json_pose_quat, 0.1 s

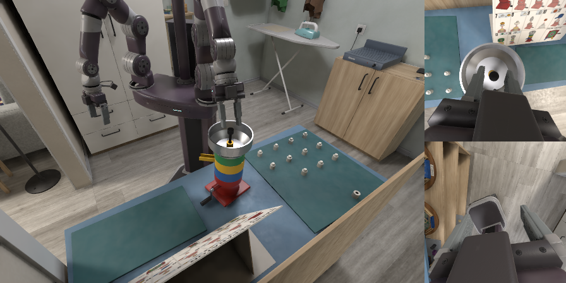R 309 -244 211, 14 -3 -99, -21 -98 0, 94. L 297 375 341, 38 29 -88, 61 -79 0, 40. Base. Camera 843 552 740, -70 -32 -64, -40 92 -1
{"right": {"position": [0.309, -0.244, 0.211], "rotation": [0.009, 0.992, -0.104, 0.072], "gripper": 0.094}, "left": {"position": [0.297, 0.375, 0.341], "rotation": [0.079, -0.917, -0.314, -0.235], "gripper": 0.040}, "base": [0.000, 0.000, 0.000]}

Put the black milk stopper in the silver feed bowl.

{"left": {"position": [0.297, 0.374, 0.387]}, "base": [0.000, 0.000, -0.001]}
